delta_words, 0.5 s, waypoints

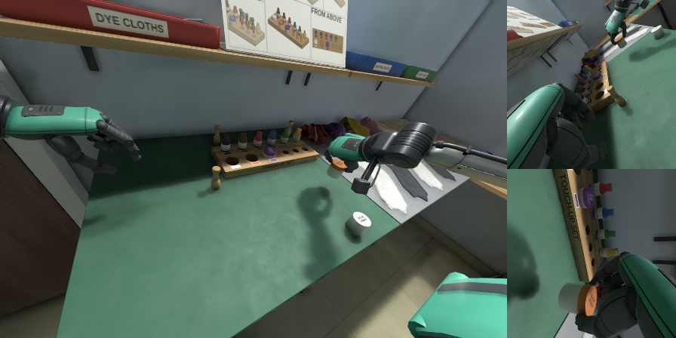R 312 267 410, 47 77 43, -68 1 74, 25, tips 15 19 124, 15 73 125, 7 45 63, -10 42 56, -21 42 51. L -219 240 265, 36 90 24, -75 43 -50, 21, tips 15 -22 124, 15 -71 125, 6 -44 75, -10 -40 66, -22 -39 59. Base. Head -28 20. Camera 1107, 11 62 77, 98 -17 0

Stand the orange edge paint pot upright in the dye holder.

R left 195 up 8 away 18 ccw 10 close 15t500514498i502486498m500500500r499500500l501499501 L right 0 tipaway 0 open 1t500499500i500500500m500500500r500500500l500500500 B500500500 E500500
